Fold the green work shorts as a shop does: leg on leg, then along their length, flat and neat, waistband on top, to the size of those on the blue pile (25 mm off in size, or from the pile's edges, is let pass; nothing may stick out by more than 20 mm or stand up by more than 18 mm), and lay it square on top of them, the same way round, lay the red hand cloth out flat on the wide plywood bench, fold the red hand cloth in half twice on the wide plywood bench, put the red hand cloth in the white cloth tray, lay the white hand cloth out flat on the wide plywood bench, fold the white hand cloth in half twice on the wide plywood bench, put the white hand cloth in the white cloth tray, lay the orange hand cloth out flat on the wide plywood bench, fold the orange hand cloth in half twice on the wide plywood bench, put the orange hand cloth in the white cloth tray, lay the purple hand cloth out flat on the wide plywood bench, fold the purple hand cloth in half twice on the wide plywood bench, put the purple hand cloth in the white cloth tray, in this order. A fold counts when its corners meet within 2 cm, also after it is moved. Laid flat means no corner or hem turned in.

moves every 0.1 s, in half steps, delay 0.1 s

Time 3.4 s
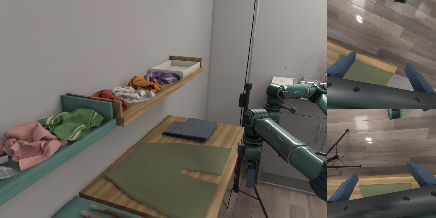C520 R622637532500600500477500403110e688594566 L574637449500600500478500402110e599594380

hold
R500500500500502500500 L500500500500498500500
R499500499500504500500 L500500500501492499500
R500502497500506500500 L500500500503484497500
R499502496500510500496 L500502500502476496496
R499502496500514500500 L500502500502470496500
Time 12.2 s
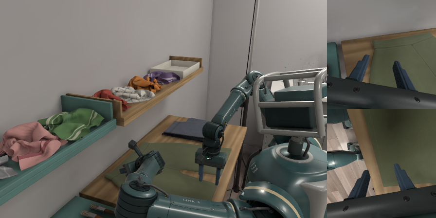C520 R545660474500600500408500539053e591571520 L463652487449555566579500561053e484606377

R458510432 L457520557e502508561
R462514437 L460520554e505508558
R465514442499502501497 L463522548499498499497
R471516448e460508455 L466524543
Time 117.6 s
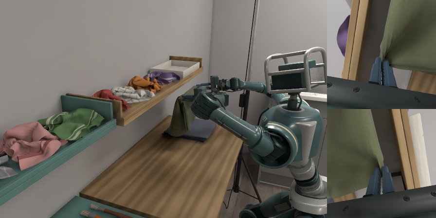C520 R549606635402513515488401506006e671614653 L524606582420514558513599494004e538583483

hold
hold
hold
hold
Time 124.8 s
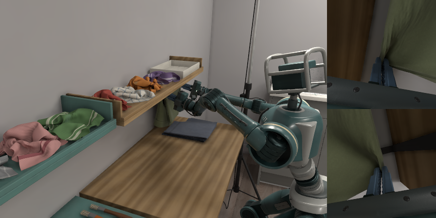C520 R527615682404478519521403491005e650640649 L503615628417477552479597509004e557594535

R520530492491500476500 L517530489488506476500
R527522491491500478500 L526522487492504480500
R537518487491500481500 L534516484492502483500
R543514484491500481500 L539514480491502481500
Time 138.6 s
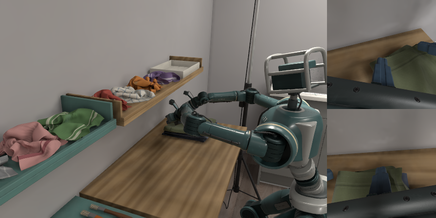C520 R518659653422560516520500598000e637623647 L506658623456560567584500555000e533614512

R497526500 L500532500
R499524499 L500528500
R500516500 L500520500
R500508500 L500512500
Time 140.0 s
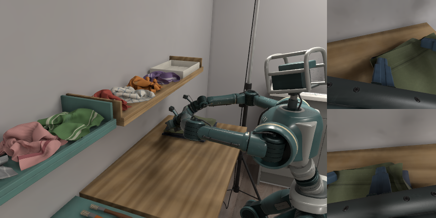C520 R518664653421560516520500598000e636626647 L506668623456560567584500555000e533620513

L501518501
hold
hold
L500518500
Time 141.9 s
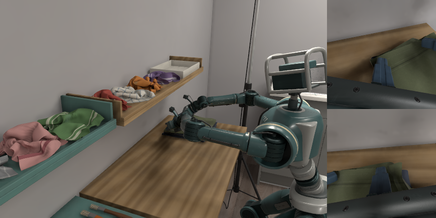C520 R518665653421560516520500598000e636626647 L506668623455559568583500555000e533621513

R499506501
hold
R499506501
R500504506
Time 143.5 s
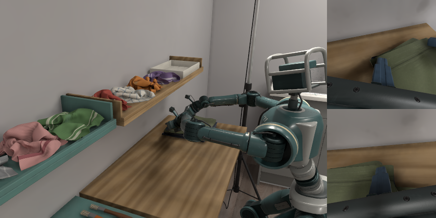C520 R522667662421560516520500598000e639627648 L506668623455558568583500555000e533621513

R504506516
R505506514
R505506514
R502506511
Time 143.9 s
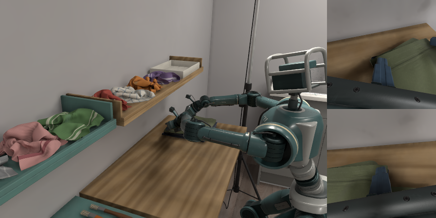C520 R523667665421560516520500598000e640628648 L506668623455558568583500555000e533621513

hold
R499504501
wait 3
R499506501
R499510501
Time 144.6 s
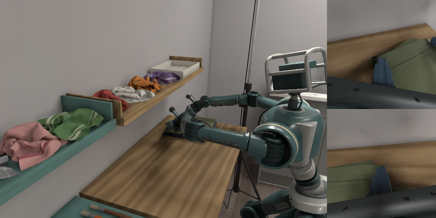C520 R524668666421560516520500598000e641628648 L506668623455558568583500555000e533621513

R499512501
R499510501
R499512501
R499514501
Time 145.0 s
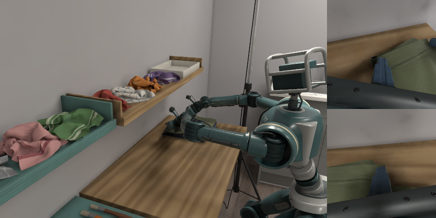C520 R524669666421559516520500598000e641629648 L506668623455558568583500555000e533621513

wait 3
R499516501
hold
hold
R499504501 L501508501
R501492501499500496500 L503492500496500496500
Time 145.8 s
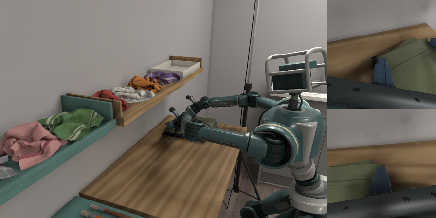C520 R524669666421559516520500598000e641629648 L506668623455558568583500555000e533621513

R504470499499500496500 L504470499496500496500
R510450496 L510452496494500497500
R517450492500502500500 L526458490496504498500
R527462488500504503500 L542476483496508498500
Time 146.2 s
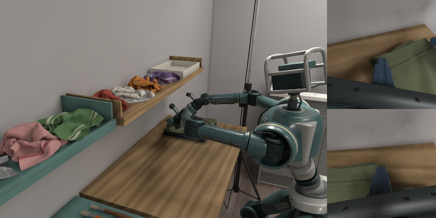C520 R525663665422561516520500598000e642626649 L507663623457561566583500555000e533617512

R537470481500502506500 L556486472497508497500
R547472478501502507500 L573488467497508497500e492476471
R555474474503502506500 L579490464496508498500
R559476472503502506500 L578492466496508498500
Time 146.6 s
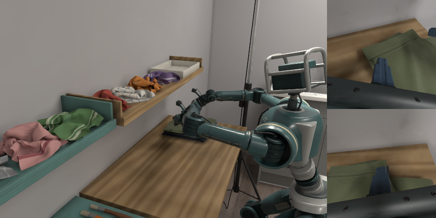C520 R533655662420558518522500598000e652623652 L520658617462564567587499550000e531613507

R559476472500502506500 L569496468497508497500
R558476471500502506500 L560498474497508497500
R555474471503502506500e557492502 L550502480497508500500e502488496
R556476472503502506500e557492499 L544504486497508500500
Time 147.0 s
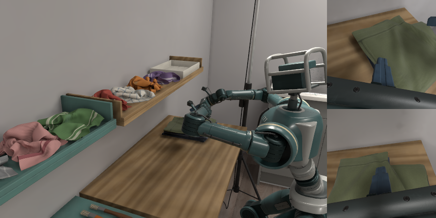C520 R546650655418554520524500597000e665623653 L535657610467566568589499545000e530610502

R556476472501502507500 L540502490497506497500
R556476469501502507500 L538504494497506497500
R556476469501502507500 L534506498499506499500
R553478472501502507500 L527508499499506499500
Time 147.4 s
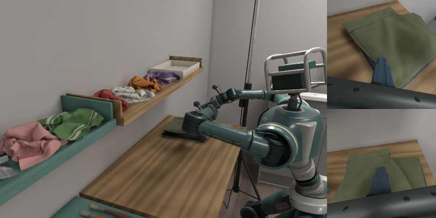C520 R559644648416549522526500597000e678622652 L544657608471567568592499540000e531609503

R540484479501502504500 L520508501
R525492485 L513504502497502500500
R510496493 L504502502
L499500501500502500500
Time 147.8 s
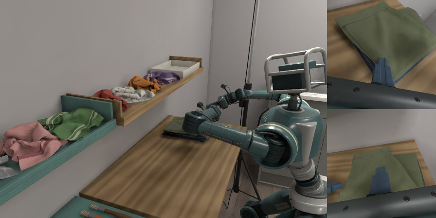C520 R568640643414546524527500596000e687623651 L549659608473568568593499537000e531609504

R500500500
R500500500501500501500
hold
hold
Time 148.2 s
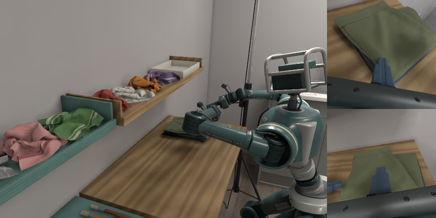C520 R568640643414545524527500596000e687623651 L549659608474568568593499536000e531609504

L504516499
L509530497
L510534499
L508530500
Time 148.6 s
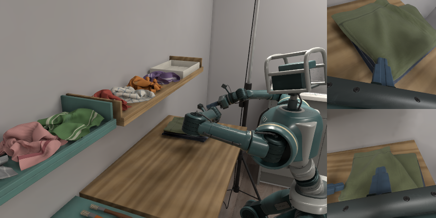C520 R568640643414545524527500596000e687623651 L550662608474568568593499537000e531611505

L507518502500498500500e501504507
hold
L501502499
hold
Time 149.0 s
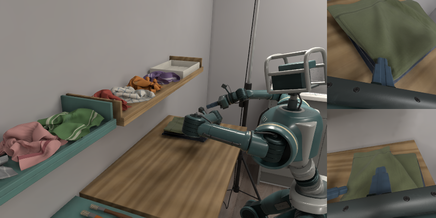C520 R568640643414545524527500596000e687622651 L551666608473568568593499537000e531613506

hold
L501502501
L501506501
L500512500
L500516500
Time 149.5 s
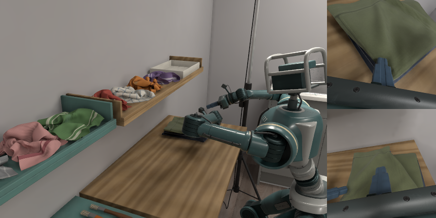C520 R568640643414545524527500596000e687622651 L551666608473568568593500537000e531613506

L500516500
L501516499
L501516499
R499502501
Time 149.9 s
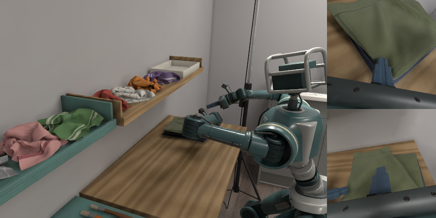C520 R568640643414545524527500596000e687622651 L551667608473567569593500537000e531614506

L500518500
hold
L501516499
hold
hold
L500518500
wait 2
L503496497
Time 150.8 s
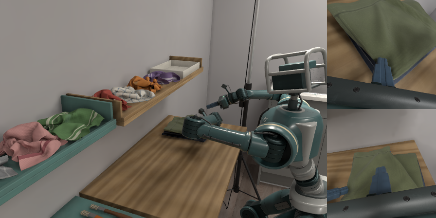C520 R568640643414545524527500596000e687623651 L551667608473567569593499537000e531615506

L504488493496502501500
L503478489500504503500
L495468480504504502500
L477474470514508503500
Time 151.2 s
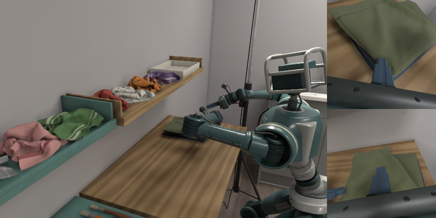C520 R568640643414545524527500596000e687623651 L552664606473567569593500536000e531613504

L457488460521514505500
L442498453522516506500e481528395
L434500453524516508500e489528392
L433502458524516505500e498532401
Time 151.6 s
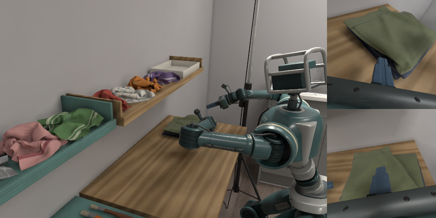C520 R568640643414545524527500596000e687622651 L541661596478554581597500526000e527616487

L436504464523514504500
L436508470520512503500
L436510478518512505500e509538448
L433514484517512503500e508538465
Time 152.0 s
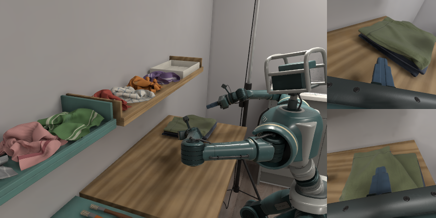C520 R568640643414545524527500596000e687623651 L527662589486540591599500515000e527623468

L437516488516510502500e505522482
L453512494511508500500e502506496
L470508498507506502500
L486500500504502502500
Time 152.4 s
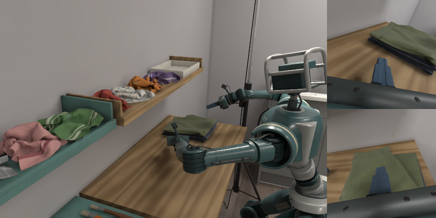C520 R568640643414545524527500596000e687623651 L515666587492531595600500508000e528628463

hold
hold
R500504492499500496500
R498508480496498490510
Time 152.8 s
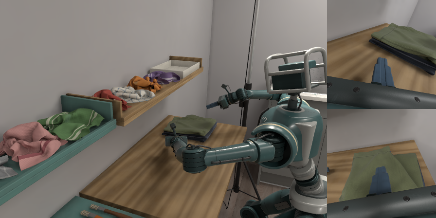C520 R568640643414545524527500596000e687622651 L514666586493530595600500508000e528628463

R493512463494496481507
R492518450494496473509
R492522445493496469500
R493524446493496469508
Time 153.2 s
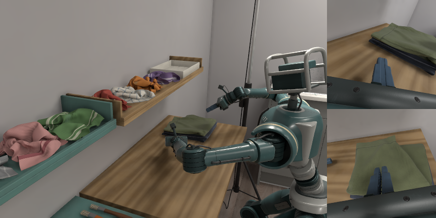C520 R567643634422560520524500597004e680621652 L514666586493530595600500508000e528628463

R492526447493496469500
R490526449493496469512
R490528449491496467500
R490530452491498467507e430480492
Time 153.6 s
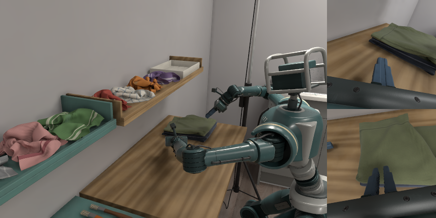C520 R565649623439578514521500598015e665617653 L514666587493530595600500508000e528628463

R490530454493502469500
R489528456492506471500
R487530457492510471500
R487532460492512471500
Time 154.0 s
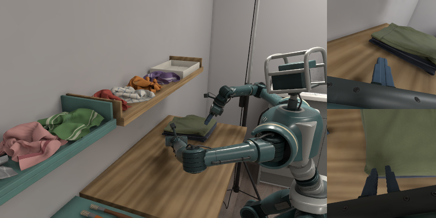C520 R563656613459591510524501597018e649614650 L514666587492530595600500508000e528628463

R491534470492510474500
R499534484494508481500
R502532493
R500530497500502497500
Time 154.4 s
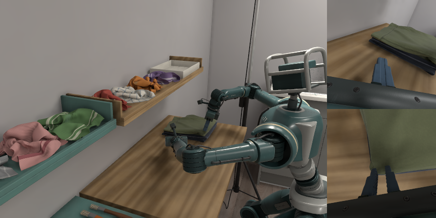C520 R561663607475597508531501595018e636614646 L514666587493530595600500508000e528628463

R500522500
R499514501
hold
R500502500
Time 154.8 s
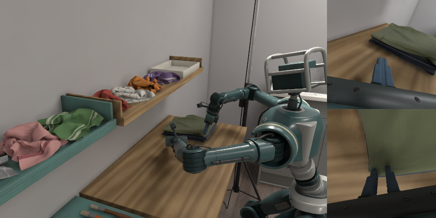C520 R561667607476597508532500595018e635616646 L514666586493530595600500508000e528628463

hold
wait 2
R500506500
R500512500
R500514500
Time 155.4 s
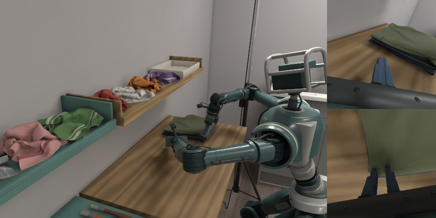C520 R561668607476597508532500595018e635617646 L514666586493530595600500508000e528628463

R501516501
R501512501 L499502501
R500508500
R500510500
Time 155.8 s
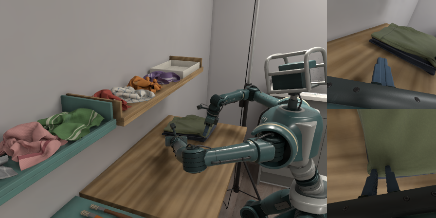C520 R561670607475597508532500595018e636618646 L514666587493530595600500508000e528628463

R503512500 L500500500
R503514500
hold
R501516501
hold
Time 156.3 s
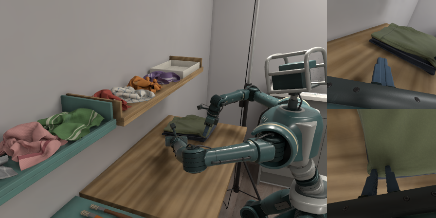C520 R561670607475596508532500595018e636618646 L514666586493530595600500508000e528628463

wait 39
R500500500499500499500
R500494500
R500478500499500499500
R501458501
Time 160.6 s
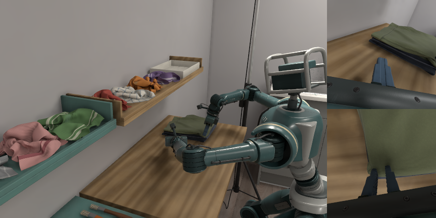C520 R561669607475597508532500595018e636618646 L514666587493530595600500508000e528628463

R501446504501500504500
R504442510502500511500
R515442522504500516500
R523442533506500519500
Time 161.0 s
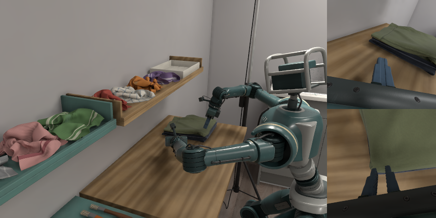C520 R562657609470595509531501595018e638613647 L514666587493530595600500508000e528628463

R523454533507500516500
R516470523504500510500
R508486512
hold
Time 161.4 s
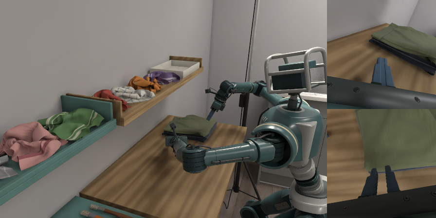C520 R566648615461591513532500595018e648611650 L514666587493530595600500508000e528628463

R500500500500500500500
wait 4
R489508497499500496500
R478516494496500490500
R462528489495500483500
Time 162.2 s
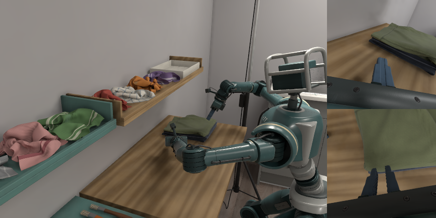C520 R566648615462592512531500595018e648611650 L514666587493530595600500508000e528628463

R455536487494500479497
R461538487492500474500
R469536490492500477500
R480536494494502481500
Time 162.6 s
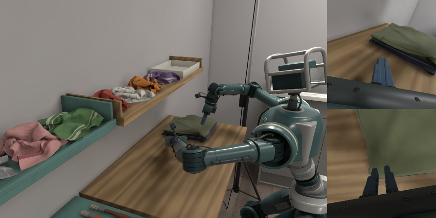C520 R557655613477597507532500595015e634612645 L514666587492530595600500508000e528628463

R490536495495504486500
R494532497496504487500
R496528498496504487500
R499522499496502490500
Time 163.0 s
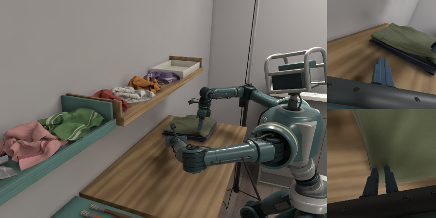C520 R554663611490599504534500594015e627615641 L514666587493530595600500508000e528628463

R500514500
R500508500499500499500
R500502500
hold
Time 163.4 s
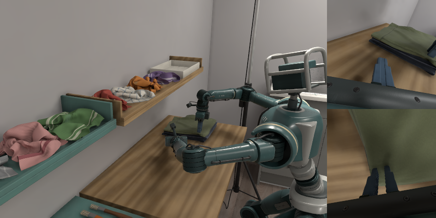C520 R554666611495600502535500594015e625617640 L514666587493530595600500508000e528628463

hold
R500504500
R500510500
R501514501
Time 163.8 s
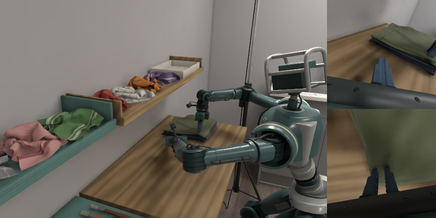C520 R554667611495600501535500594015e625617640 L514666587493530595600500508000e528628463

R500514500
R500514500
R500514500
R500516500
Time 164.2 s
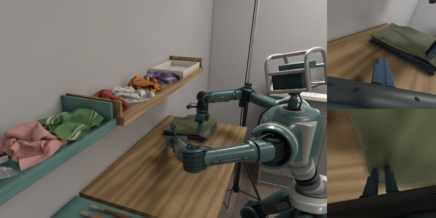C520 R554669611494600501535501594015e625618641 L514666587493530595600500508000e528628463

R500518500
R500520500
R500522500
hold
R500522500
R500524500
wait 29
R500504500
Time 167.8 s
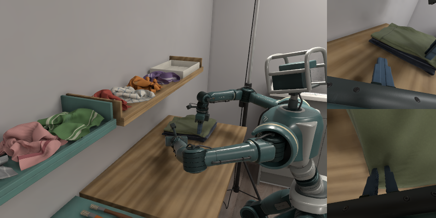C520 R554669611494600501535501594015e625619641 L514666586493530595600500508000e528628463

R500502500
R500488500501500499500
R501466499
R500456500503500503500
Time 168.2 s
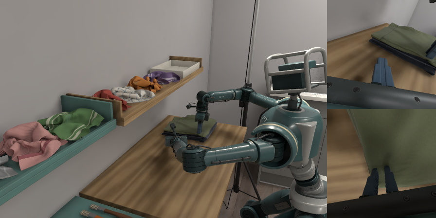C520 R554667611495600502535500594015e625618640 L514666587493530595600500508000e528628463

R500458503504500510500
R503462506506500519500
R505464509509498524500
R511466515510498529500
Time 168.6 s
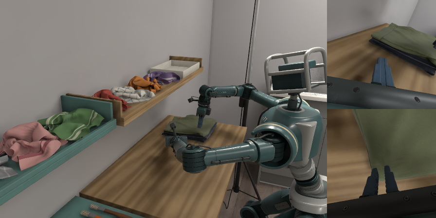C520 R554658612487599505535500594015e628613642 L514666587493530595600500508000e528628463

R518470516510498531500
R526472519509498530500
R529474522510498529500
R533478524510498529500
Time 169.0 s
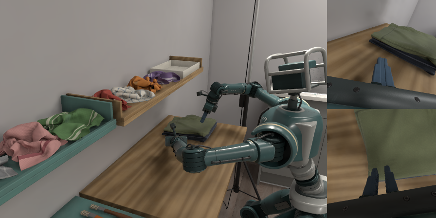C520 R558651615465593512533500594015e640612647 L514666587493530595600500508000e528628463

R536484524509498524500
R531490518506500519500
R518496510504500513500
R507498504
